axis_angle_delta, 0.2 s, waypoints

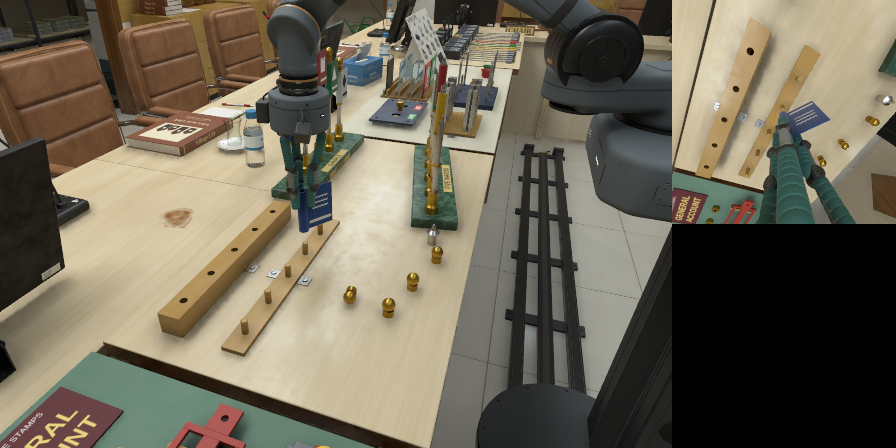R 621 154 131, 1 0 -100, -33 -94 0, 17. Base. Camera 295 844 535, 30 -80 -52, -94 -35 0

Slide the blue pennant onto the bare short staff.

position: 0.0 0.0 0.8; rotation: -0.01 0.95 0.32 0.1; gripper: 1.4
